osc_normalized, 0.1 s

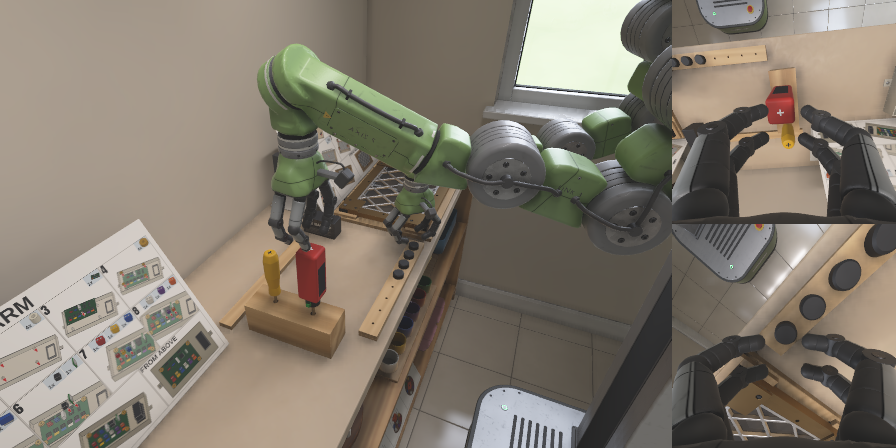R 482 -45 31, 0 0 -100, 71 71 0, 36, tips 18 -26 131, 18 26 131, -18 26 131, -18 -26 131. L 568 323 264, 0 0 -100, 12 99 0, 35, tips 19 26 147, 18 -25 147, -18 -26 146, -18 26 147. Base. Camera 259 820 676, 37 -74 -56, -90 -44 -3

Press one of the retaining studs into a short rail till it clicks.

[0.001, 0.005, -0.020, 0.000, 0.000, 0.000, 0.43, 0.000, 0.000, 0.000, 0.000, 0.000, 0.000, 0.000, 0.000, 0.000, 0.000, 0.000, 0.000, 0.000, 0.000, 0.000, 0.000, 0.000, 0.000, 0.44, 0.000, 0.000, 0.000, 0.000, 0.000, 0.000, 0.000, 0.000, 0.000, 0.000, 0.000, 0.000, 0.000, 0.000, 0.000]
